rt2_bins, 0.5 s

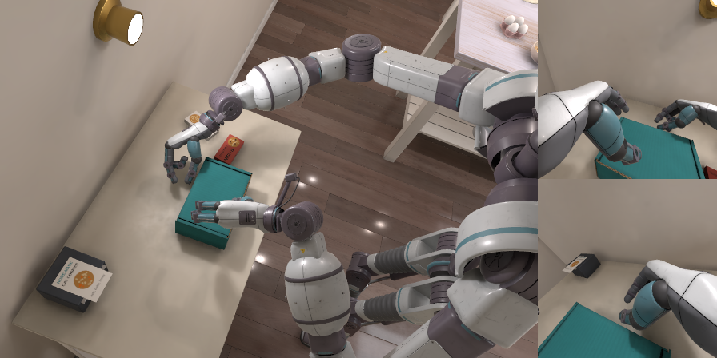R 767 84 74, -32 67 -67, 94 30 -14, 7, tips 21 39 153, 24 77 155, 9 54 93. L 622 161 159, 50 -37 -78, -74 -65 -17, 84, tips 22 -7 153, 30 -108 154, 6 -114 154. Base. Camera 504 646 1112, 2 -55 -84, -92 -34 20

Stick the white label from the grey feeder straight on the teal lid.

0 125 138 153 137 92 142 241 128 128 128 128 128 128 128 128 128 162 206 123 186 93 106 157 128 116 128 128 142 128 128 142 128 128 128 128
